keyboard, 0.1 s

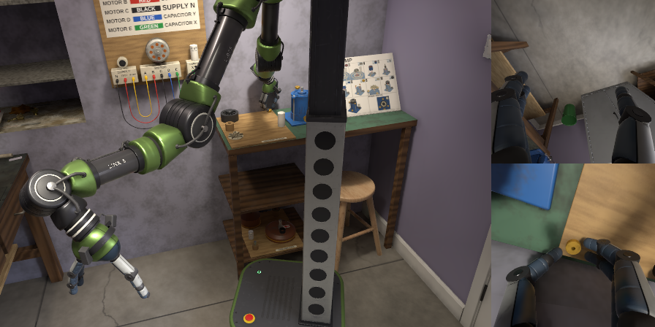R 89 767 1979, -4 100 5, -78 0 -63, 32, tips 0 -25 145, 12 24 147, -12 24 147. L -305 597 580, 0 100 0, 98 0 -19, 126, tips 0 75 145, 12 -74 147, -12 -74 147. Base. Camera 806, -2 49 87, 100 5 0

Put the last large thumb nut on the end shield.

R> f2 x1
